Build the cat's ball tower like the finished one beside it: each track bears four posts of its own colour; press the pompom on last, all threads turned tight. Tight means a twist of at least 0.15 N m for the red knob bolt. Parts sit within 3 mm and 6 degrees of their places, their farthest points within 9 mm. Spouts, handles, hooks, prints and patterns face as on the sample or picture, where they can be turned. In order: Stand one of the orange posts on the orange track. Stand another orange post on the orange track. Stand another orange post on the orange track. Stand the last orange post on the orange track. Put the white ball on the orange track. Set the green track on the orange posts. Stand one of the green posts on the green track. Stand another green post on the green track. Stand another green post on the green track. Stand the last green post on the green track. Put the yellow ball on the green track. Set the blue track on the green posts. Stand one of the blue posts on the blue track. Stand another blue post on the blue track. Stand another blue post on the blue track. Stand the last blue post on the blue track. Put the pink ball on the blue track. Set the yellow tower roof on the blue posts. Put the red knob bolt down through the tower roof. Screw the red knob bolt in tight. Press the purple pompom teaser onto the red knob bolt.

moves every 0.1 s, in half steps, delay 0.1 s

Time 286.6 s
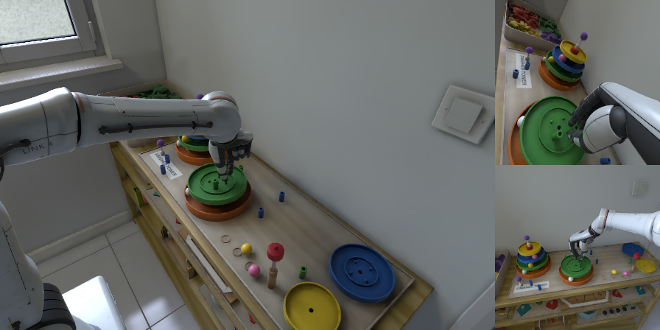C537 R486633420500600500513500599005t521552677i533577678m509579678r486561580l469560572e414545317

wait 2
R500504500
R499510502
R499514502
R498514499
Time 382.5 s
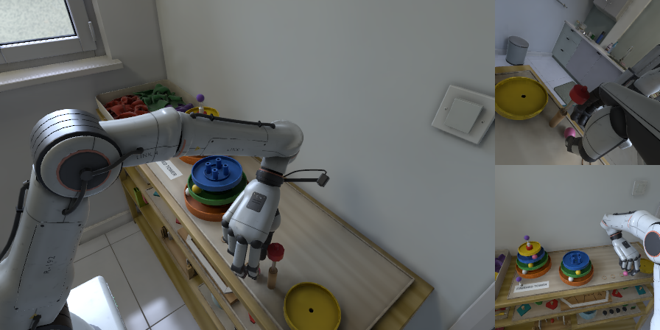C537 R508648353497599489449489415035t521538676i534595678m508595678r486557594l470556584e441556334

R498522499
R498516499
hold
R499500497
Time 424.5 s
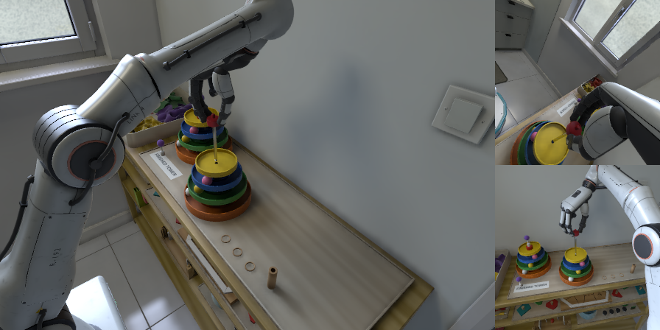C537 R480588421499600501416499554028t521542676i533590678m509591678r485561579l469560572e439557340

R499514497
R499516497
R499516497
R497508496
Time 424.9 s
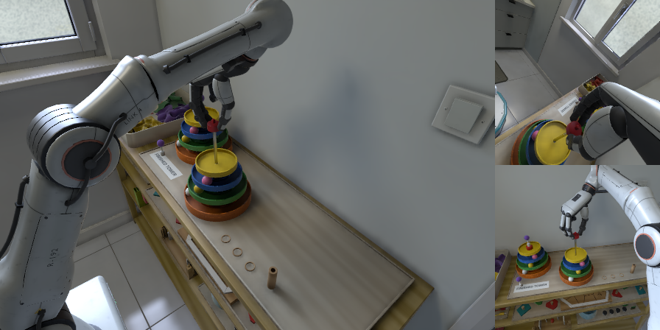C537 R480592421500600501416499554028t521542676i533590678m509591678r485561579l469560572e438556339

hold
R499498497
hold
hold
R499518497
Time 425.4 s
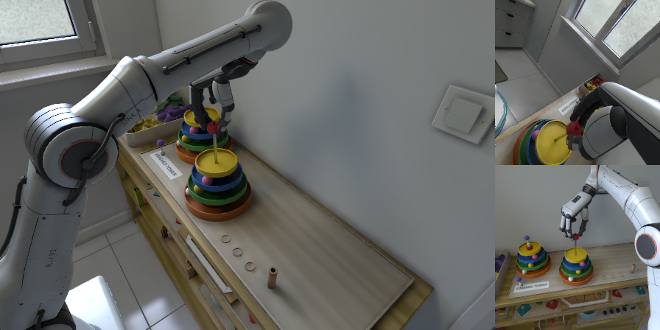C537 R480593421500600501416499554028t521542676i533590678m509591678r485561579l469560572e437556339

R499540497
R499552497
R499550497
R499550497
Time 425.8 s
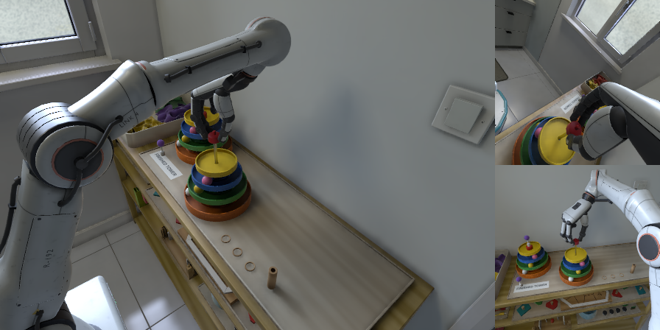C537 R480602421499600501416499554028t521542676i533590678m509591678r485561579l469560572e436555338

R499550497
R497550496
R497550496
R500548496
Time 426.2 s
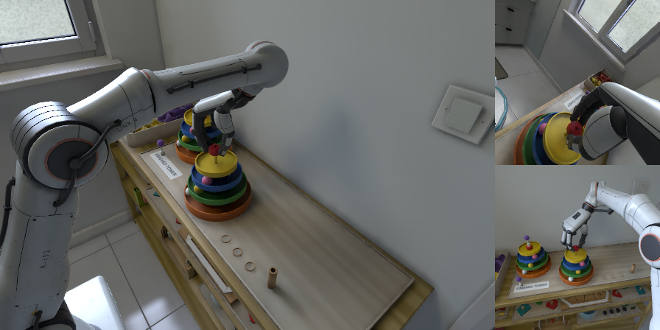C537 R479613421500600502416499555027t522541676i533589678m508591677r485561579l469560572e434554336

R502552496
R501538498
Rt499503499i501500500m500498500
Rt499502500i501500500
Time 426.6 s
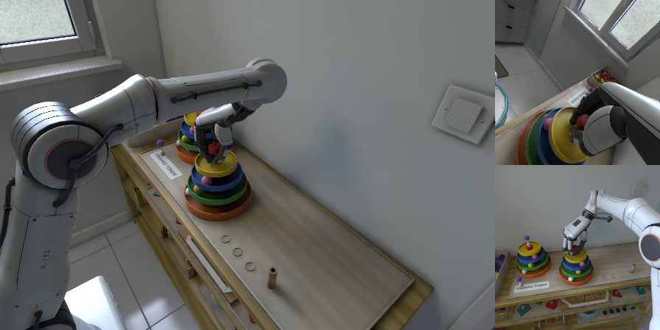C537 R480621421499600501416499554004t523557672i532582676m508583675r485561579l469560572e435554336

R499496497
Rt500505499i499497500m500497500
Rt499500501i500499501m500499501
R499498497t499495502i500502501m500501501
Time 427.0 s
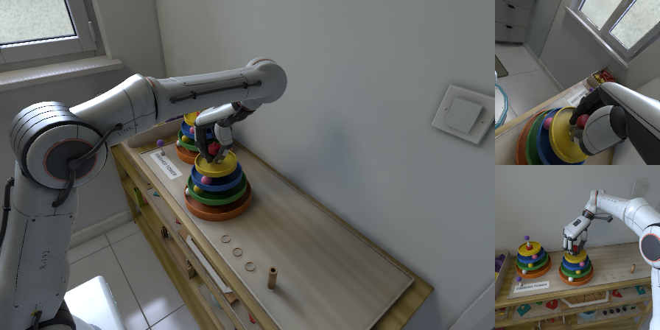C537 R480621421499600501416499554002t523558673i532580676m508582676r485561579l469560572e435554336

Rt500498500i500502500m500501500
Rt501502499i500500499m500500499
Rt501502498i500500499m500501499
Rt500500499i500502500m500502500
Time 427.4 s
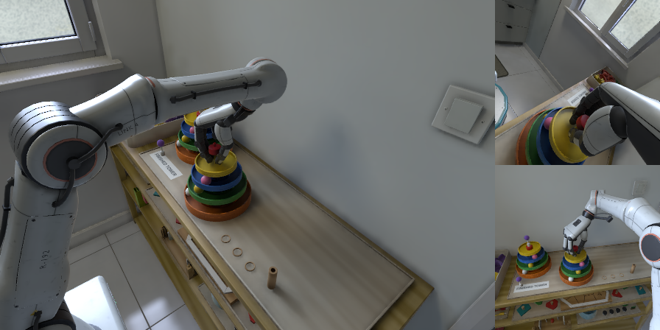C537 R480621421500600501416499554005t523556673i533582675m508583675r485561579l469560572e435554336

Rt500498500i500503500m500503500
Rt500497500i500504500m500503500
Rt499485502i501511501m500510501r500499502l500500503
Rt498479503i501512502m500511502r500497509l501497507
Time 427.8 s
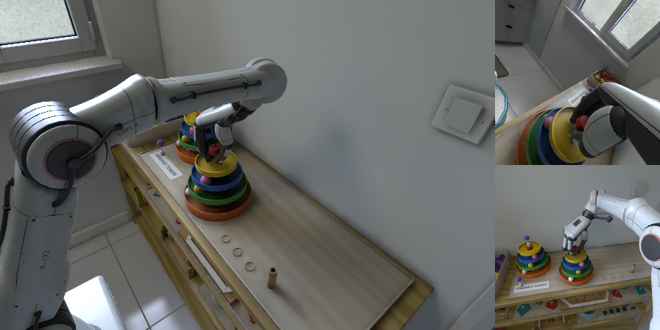C537 R480621421500600501416499554013t523552673i533586676m508587676r485561579l469560572e435554336

Rt498479503i501509502m500509502r500498506l502495506
Rt499491502i500504501m500505501r501496506l501498506
Rt500500501i500502501r500498505l500501504
Rm500501500r500498504l500501504
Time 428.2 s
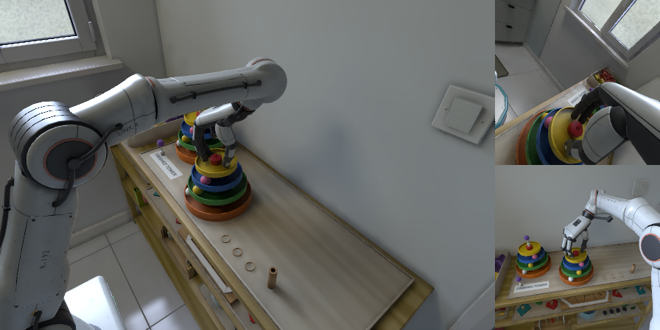C537 R480621421500600501416499554045t521532677i534598678m509599678r486556589l469557581e435554336

Ri500501500r500500503
Rr500501502l501499501
R498498499r500501502l501499501
R500496500498500499500
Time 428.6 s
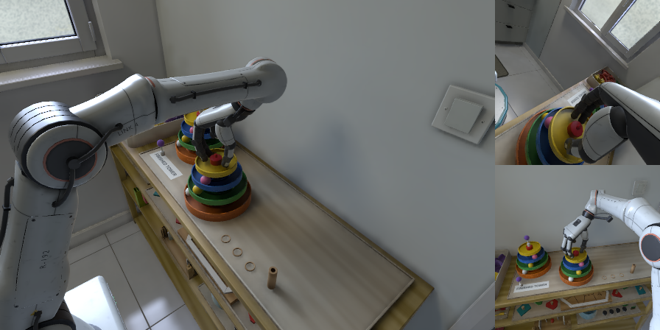C537 R480621421500600501416499554044t521534677i534598678m509599678r486556593l470556584e435554336

R500496500
R499496502
hold
hold
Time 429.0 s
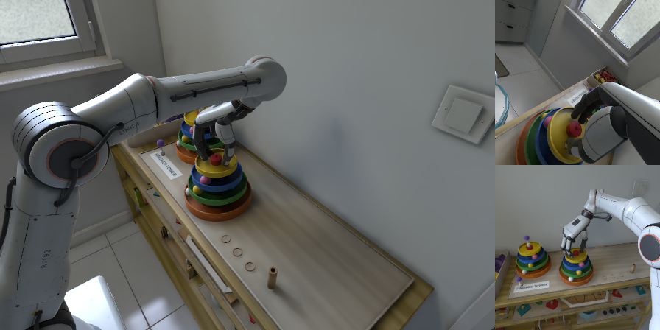C537 R480620422500600500416500554044t521534677i534599678m509599678r486557593l470556584e435554337

hold
hold
hold
hold
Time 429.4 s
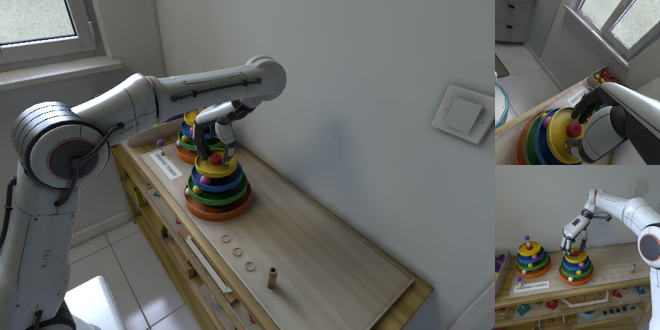C537 R480620422500600500416500554044t521534677i534599678m509599678r486557593l470556584e435554337

Rt500506500i500496500m500496500
Ri500495500
Rt500506500i500495500m500495500
Rt500505500i500495500m500495500
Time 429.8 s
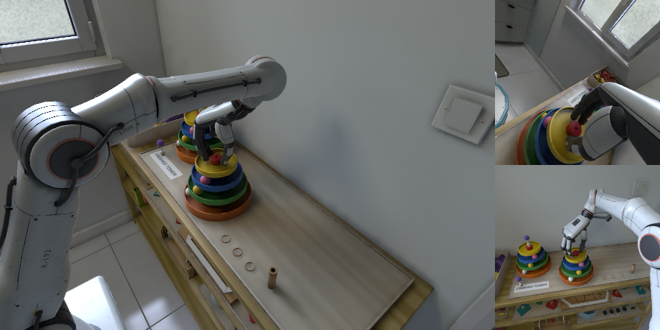C537 R480620421500600500416500554034t521539677i534594678m508595678r486557593l470556584e435554337

Rt500500499i500495500m500495500
Ri500495500m500495500
Rt500507498i500498499m500499499
Rt501515497i499496498m500497498r500501497l500500497
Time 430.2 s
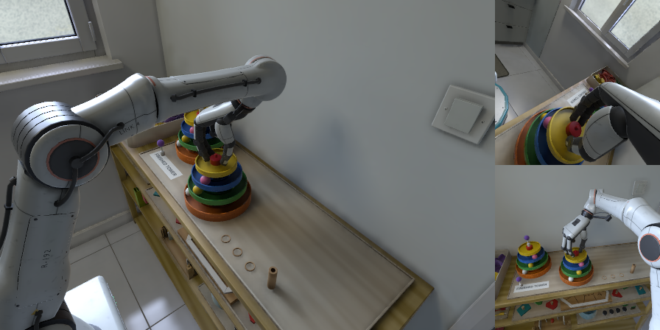C537 R480620422500600500416500554030t521539676i534590678m509591678r486557593l470556584e435554337

Rt502521495i499494498m500494497r500500496l501500496
Ri499492498r500500496l501501496
R499498497500506500500r500500496l501501496
R499500497500520500500r500500496
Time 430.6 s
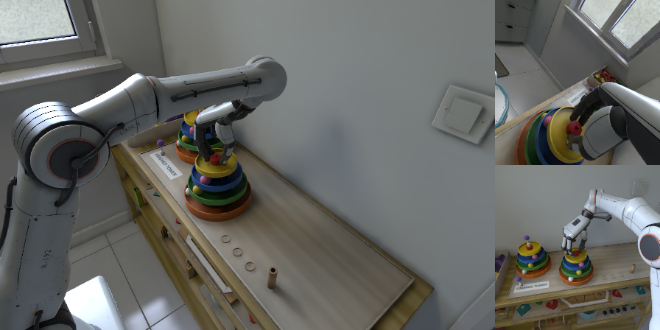C537 R480620421500600500417500556028t521542676i534591678m509592678r486557588l470557579e435554337

R497502496500538500500i498492498m500492497r500501496l500501497
R496500498500562500500t502517496r500501496l500501497
R496500498501578498500
R496500498503584499500r499501496l500501497
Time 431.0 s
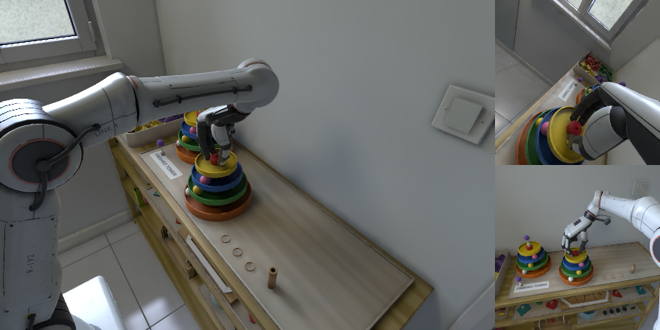C537 R480620421500600499447501585028t521542676i534591678m509591677r487558583l470558575e426549328

R498498499504582497500
R498498499504574497500
R497498501504568497500r500502499l500501499
R499496502501564498500
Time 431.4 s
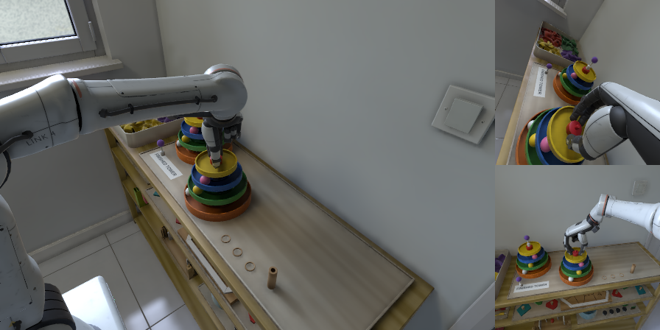C537 R480620422499600500501500600028t521542677i534590678m509591677r486559580l469559573e412545316

R499496502501556498500
R499498502502554496500r499502499
R499496502502554496500
R501496503501552498500
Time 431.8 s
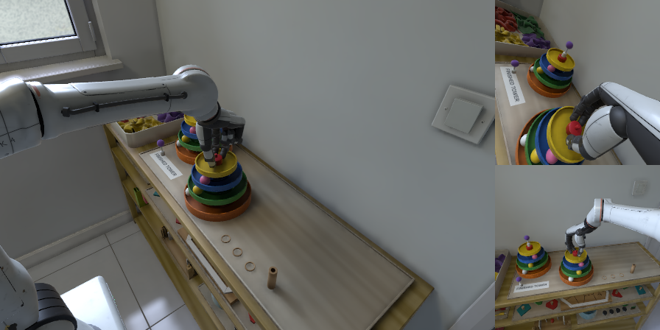C537 R480620422499600499542501591028t521541677i534590678m509591677r485561580l469560572e406545310

R502496501501552498500
R502496501501550498500
R502496501499552497500
R502498501499554497500
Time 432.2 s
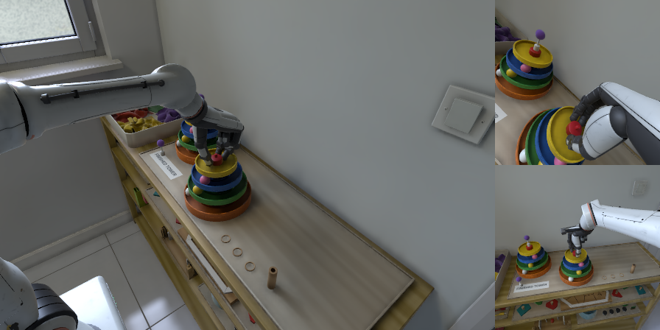C537 R480620422499600500573501568028t521541677i534590678m509591677r485561579l469560572e405545308

R502498501499556497500
R502498501499568497500
R499500502499576497500
R499500502498582499500
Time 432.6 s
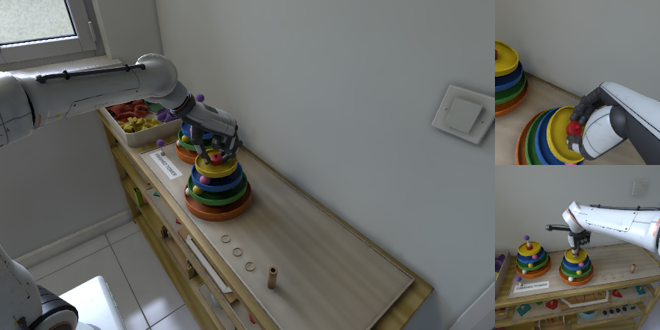C537 R480620422500600501597500524028t521542677i534590678m509591677r485561579l469560572e408545314

R499502502498584499500
R501502503498584499500
R502502501497586501500
R502502501497586501500
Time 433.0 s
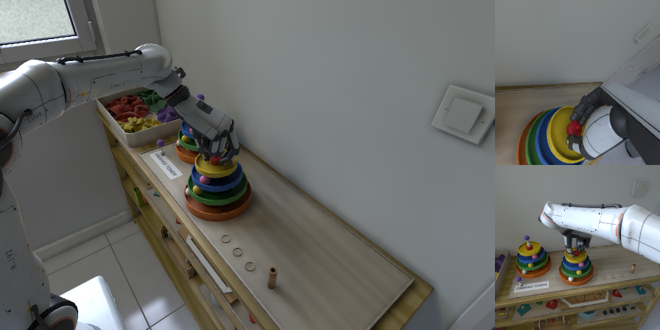C537 R480620422500600501592500461028t521542677i534590678m509592677r485561579l469560572e413548332

R502502501497582501500
R503502499497566501500
R503502499499550502500
R504502497499526502500t504517495
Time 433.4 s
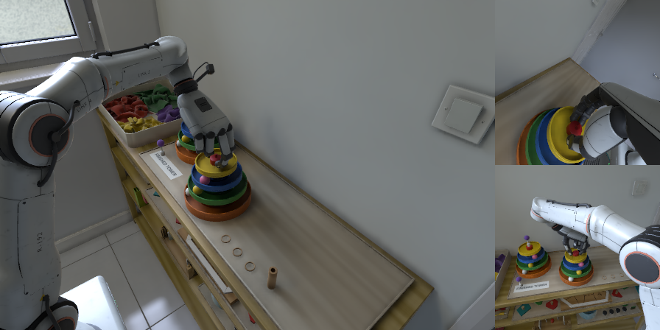C537 R480620422501600501565500424028t520542677i534590678m509592677r485561579l469560572e418553345

hold
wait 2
R501500498t502510498i499496499m500496499
R501496498t500501500i500499500m500499500
R503494499t500499500i500501500m500501500
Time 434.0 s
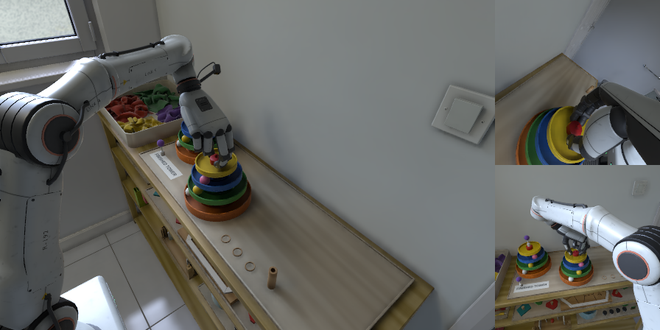C537 R480620422500600500560500420028t521542676i534591678m509592677r485561579l469560572e420555348

R503494499500496500500t500499500i500501500m500502500
R500494500500490500500t500499500i500502500
R496498498500480500500t500498500i500503500m500502500
R496498498500454500500t501495500i500506500m500506500r500499502l500499502
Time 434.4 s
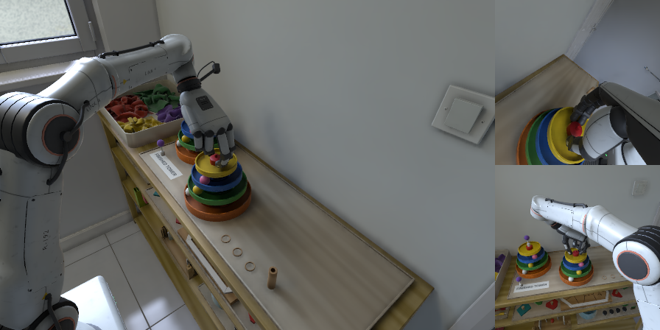C537 R480620423500600500564500423033t520539677i534593678m509595678r485561579l469560572e419554347

R497496496500428500500m500506500r500497509l501497507
R497494496503412499500m500503500r500498506l501498504
R497494496503406499500i500501500m500499500l501498506
R497494496503404499500r501498505l501499506
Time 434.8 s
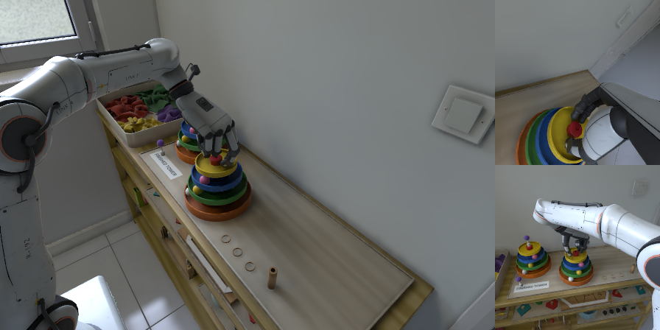C537 R480620423500600499592500460043t521535677i534598678m509600678r486558586l469557578e414548334

R500494496503400499500
R503492495504406497500r500498504
R502492496505422498500r499500503l500499501
R502494496504436500500
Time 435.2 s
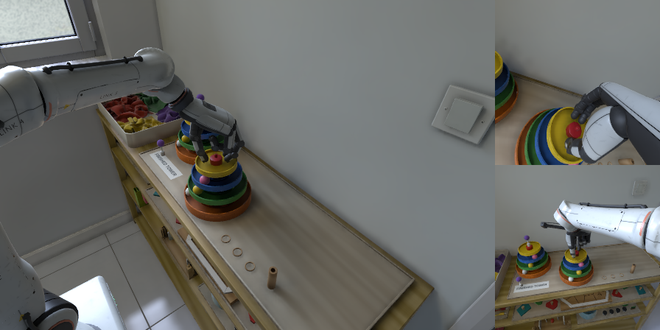C537 R480619422500600498593501538042t521535677i534598678m509599678r486556592l470556584e407545312

R502496496503442499500r500501502
R502496496503444499500
R501496498503448499500l501500500
R501496498503448499500
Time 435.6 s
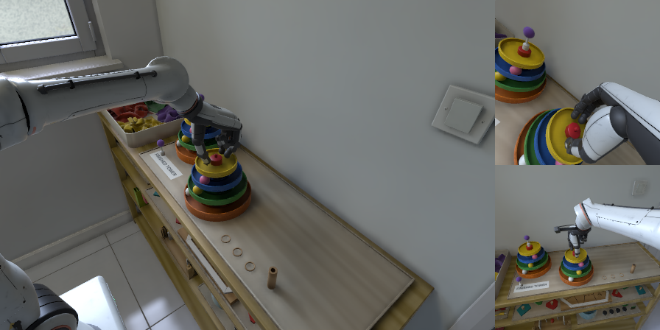C537 R480619422500600499568501574042t521535677i534598678m509599678r486557594l469555584e405545309

R499496497502448501500
R500498496502450501500
R502500496502448501500
R501500498502446501500
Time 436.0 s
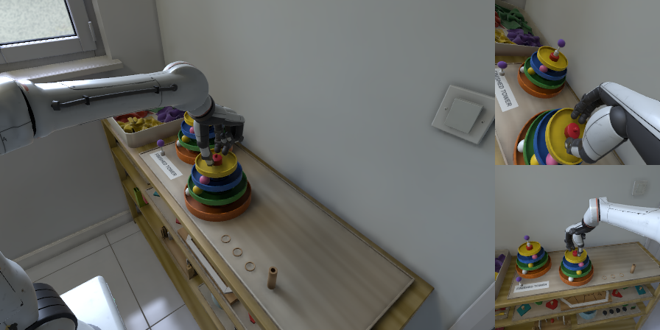C537 R480619422501600499535500594042t521535677i534598678m509599678r486557594l470555584e407545311

R501498498501444503500
R499500497501440503500
R500500496501434503500
R500500496499430502500
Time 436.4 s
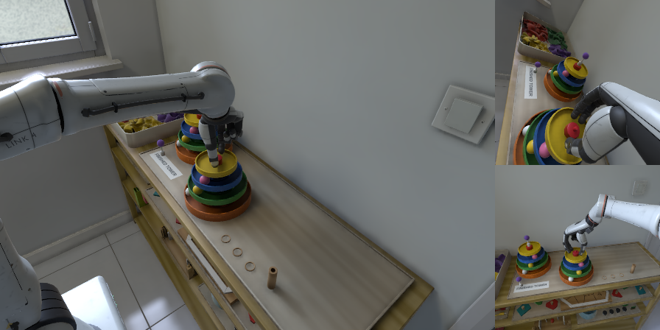C537 R480619422501600500491500600042t521535677i534598678m509599678r486557594l470555584e415546318

R502502496499424502500
R502502496499418502500
R502502496498414504500
R499500497496416503500
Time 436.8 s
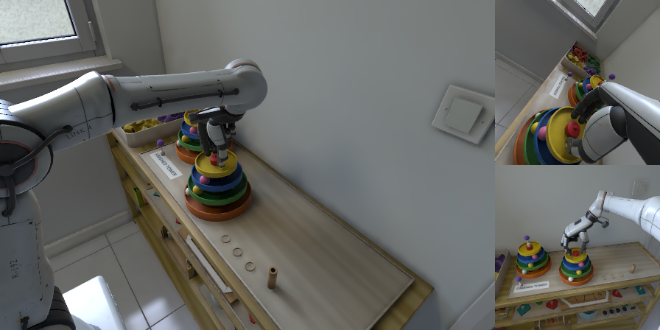C537 R480619422502600501437500578042t521535677i534598678m509599678r486557594l470555584e429550331

R501502498496418503500
R501500498496430503500
R501500498496446503500
R499500497496468503500
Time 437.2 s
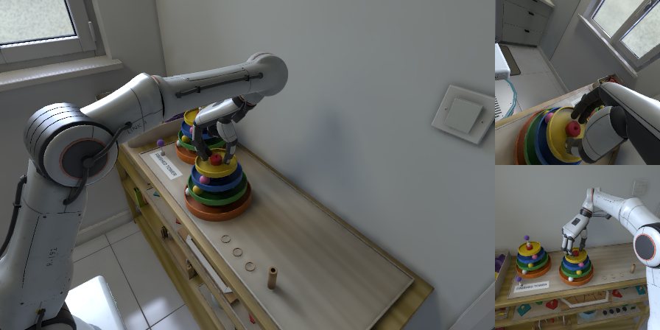C537 R480619421501600502406501533042t521535677i534598678m509599678r486557594l470555584e439558343

R498500499
hold
hold
hold
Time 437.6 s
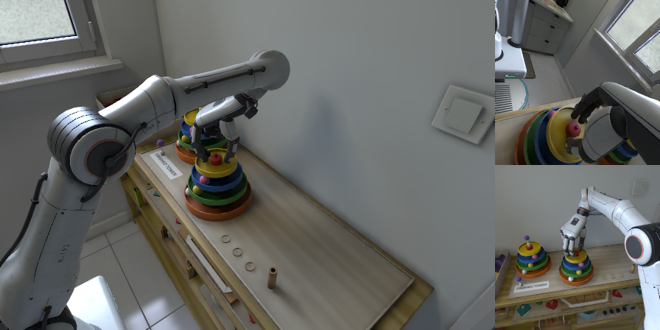C537 R480619422500600501403500524042t521535677i534598678m509599678r486557594l470555584e441560345

hold
Rt500505500i500495500m500496500
Ri500494500m500495500
Rt500505500i500494500m500495500
Rt500504500i500494500m500495500
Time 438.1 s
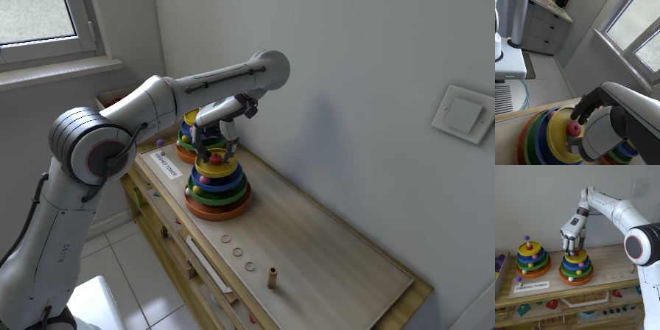C537 R480620422500600500403500524033t521539677i534593678m509594678r486557594l470555584e441560345

Rt500504500i500494500m500495500
Rt500502499i500498499m500499499
Rt501508498i499496498m500497498r500501497l500501498
Rt501515496i498493497m500494497r500500496l501500496
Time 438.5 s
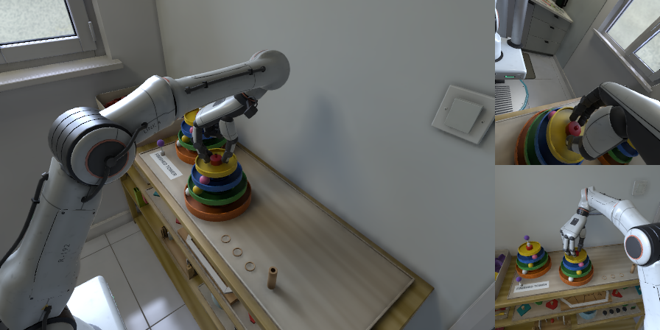C537 R480620422500600500403500524029t522541676i534591678m509592678r486557593l470556584e441560345

R500500496500504500500t501517495i498491497m500492497r500500496l501501496
R497504496500518500500i498490498r500500496l501501496
R497506496500538500500t502516496r500500496l501501496
R499506497500562500500i499491498r500501496
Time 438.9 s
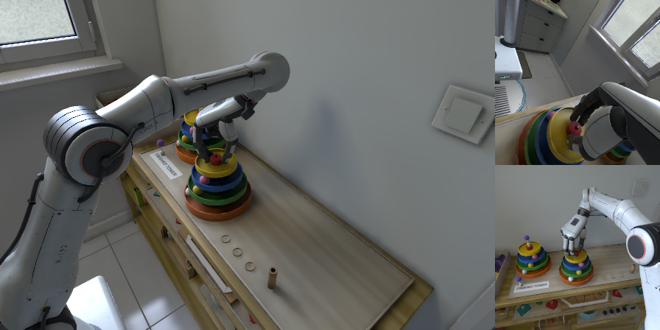C537 R480620421500600500407500537028t521542676i533590678m509591677r486557587l470557578e439558342

R499504497501576498500r500501496l500501497
R497504496503584499500
R497504496503586499500r499501496l500501497
R497504496504586497500
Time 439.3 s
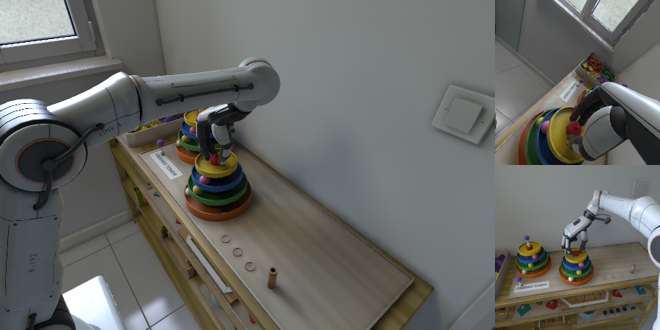C537 R480620421499600498445501583027t521542676i534590678m509591677r486558583l470558575e427549328

R496504498504582497500r500501497l500501498
R498502499504576497500
R497502501504570497500r500502498l500501499
R497502501504564497500
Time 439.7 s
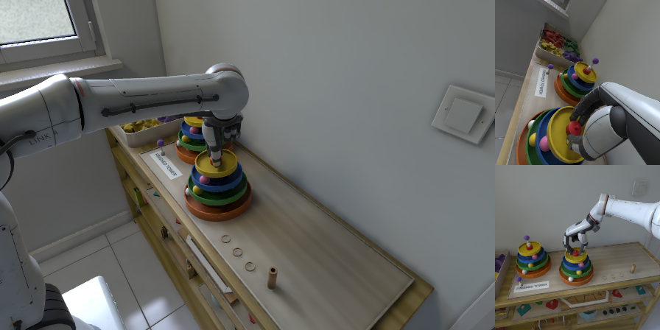C537 R480620422499600499498501600028t521541676i534590678m509591677r486559580l469559573e413545317

R499500502501558498500
R499500502501556498500
R499500502501552498500
R500500500501552498500
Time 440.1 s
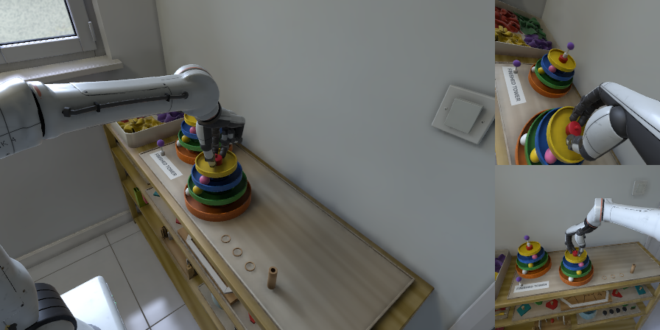C537 R480620422499600500540501592028t521541676i534589678m509591677r486560579l469560572e406545310

R502500501501550498500
R502500501501550498500
R502500501501552498500
R502502501499554497500
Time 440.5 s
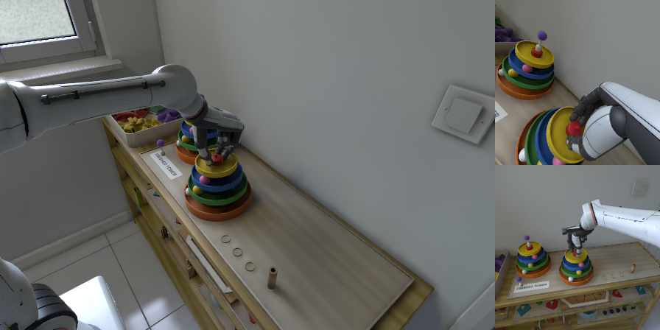C537 R480620422499600500572500570028t521541676i534589678m509591677r486560579l469560572e405545308

R500502500498554499500
R499502502498562499500
R499504502498572499500t503518495r499501500
R499504502498580499500
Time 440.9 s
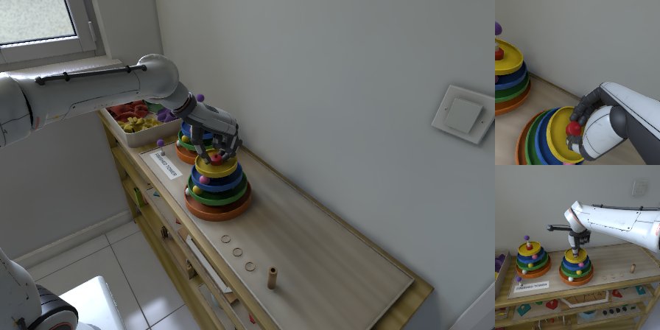C537 R480620422499600500593501536028t521541676i534589678m509591677r486560579l469560572e406545311

R499504502498582499500
R499506502498586499500
R499506502497588501500
R502506501497584501500
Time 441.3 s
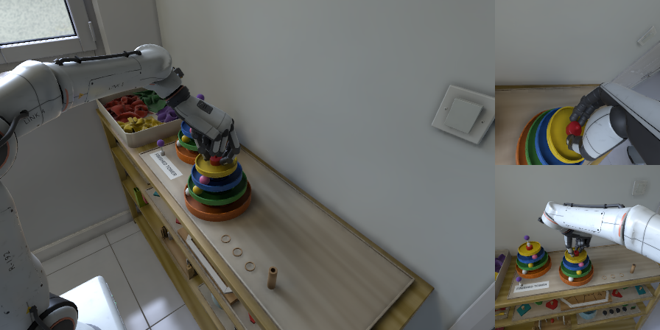C537 R480620422501600501594500467027t521542676i534590678m509591677r485561580l469560572e413547330

R502506501497586501500
R503506499498576504500
R503506499498554504500
R503506499497532501500
